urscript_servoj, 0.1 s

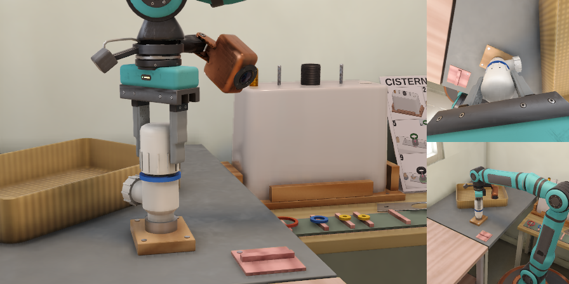R joints 9 -10 113 0 77 133, 540 -78 133, 0 0 -100, 61 -79 0, 56. Camera 662 829 326, -21 -96 -19, -98 22 0
servoj([0.1596, -0.1771, 1.9732, -0.0029, 1.3437, 2.3220])
rq_move(124)

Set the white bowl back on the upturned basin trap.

servoj([0.1595, -0.1768, 1.9740, -0.0028, 1.3433, 2.1825])
rq_move(101)
